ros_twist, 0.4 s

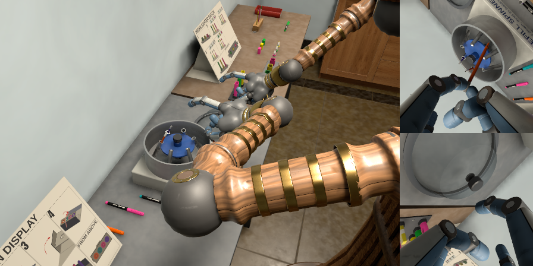R 457 -582 954, 65 -29 -70, 64 -29 71, 47, tips 0 31 134, 34 0 179, 0 97 179, -34 0 179. L 524 -210 1097, 61 -48 -64, -66 14 -74, 47, tips 0 -31 133, 10 0 178, 0 -97 179, -12 0 179. Base. Camera 454 676 1829, 9 -75 -65, -99 -14 2

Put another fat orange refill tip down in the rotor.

right_twist: {linear: {x: 0.000, y: 0.000, z: 0.000}, angular: {x: 0.00, y: 0.00, z: 0.00}}
right_gripper: {position: 0.047}
right_thumb: {thumb_x: 0.000, thumb_y: 0.000, thumb_z: 0.000}
right_index: {index_x: 0.000, index_y: 0.000, index_z: 0.000}
right_middle: {middle_x: 0.000, middle_y: 0.000, middle_z: 0.000}
right_ring: {ring_x: 0.000, ring_y: 0.000, ring_z: 0.000}
left_twist: {linear: {x: 0.200, y: -0.105, z: 0.002}, angular: {x: -0.30, y: 0.04, z: 0.01}}
left_gripper: {position: 0.047}
left_thumb: {thumb_x: 0.000, thumb_y: 0.000, thumb_z: 0.000}
left_index: {index_x: 0.000, index_y: 0.000, index_z: 0.000}
left_middle: {middle_x: 0.000, middle_y: 0.000, middle_z: 0.000}
left_ring: {ring_x: 0.000, ring_y: 0.000, ring_z: 0.000}
cmd_vel: {linear: {x: 0.000, y: 0.000}, angular: {z: 0.000}}
